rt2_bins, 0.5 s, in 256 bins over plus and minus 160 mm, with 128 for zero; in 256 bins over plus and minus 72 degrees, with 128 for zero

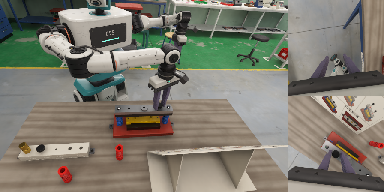R 504 23 153, 0 0 -100, -13 -99 0, 37. L 270 420 179, 0 0 -100, 81 -58 0, 60. Base. Camera 804 -397 643, -53 54 -66, 67 74 7

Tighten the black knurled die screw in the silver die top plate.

0 128 128 128 128 128 229 182 128 128 128 128 128 128 135 128 128 128
